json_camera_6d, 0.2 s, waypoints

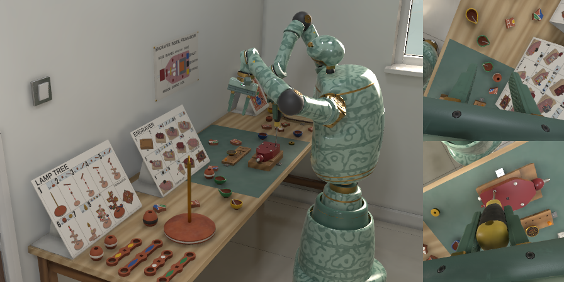R 307 -119 2554, 4 94 35, -61 30 -73, 31. L 100 -122 2178, -24 94 23, -95 -28 12, 48. Base. Camera 1079, 1 -93 -38
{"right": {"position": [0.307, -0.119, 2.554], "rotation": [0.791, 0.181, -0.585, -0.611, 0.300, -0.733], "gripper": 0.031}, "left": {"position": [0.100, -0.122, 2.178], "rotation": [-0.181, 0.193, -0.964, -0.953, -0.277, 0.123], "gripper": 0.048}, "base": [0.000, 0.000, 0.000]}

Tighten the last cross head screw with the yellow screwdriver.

{"right": {"position": [0.308, -0.126, 2.551], "rotation": [0.995, -0.020, -0.097, -0.082, 0.388, -0.918], "gripper": 0.000}, "left": {"position": [0.100, -0.122, 2.178], "rotation": [-0.181, 0.193, -0.964, -0.953, -0.276, 0.124], "gripper": 0.048}, "base": [0.000, 0.000, 0.000]}
